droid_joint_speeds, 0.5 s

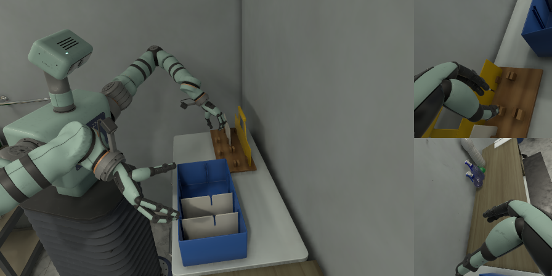R joints 77 91 -44 126 -147 90 -35, 535 -282 367, 83 49 -28, 32 -81 -49, 81, tips 13 -10 103, 18 89 104, 3 90 105. L joints 115 104 -115 129 -126 52 -146, 446 335 165, 4 6 -100, -98 17 -3, 28, tips 13 -19 104, 18 -60 105, 4 -60 105. Torso joints 252. Base. Camera 736 -641 715, -28 82 -51, 96 28 -7

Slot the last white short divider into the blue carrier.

[0.00, 0.00, 0.00, 0.00, 0.00, 0.00, 0.00, 0.00, 0.000, 0.000, 0.000, 0.000, 0.000, 0.000, 0.000, 0.000, 0.000, -0.23, 0.35, -0.01, -0.46, 0.50, -0.28, -0.19, 0.65, 0.000, 0.000, 0.000, 0.000, 0.000, 0.000, 0.000, 0.000, 0.000, 0.000, 0.000, 0.000, 0.000]
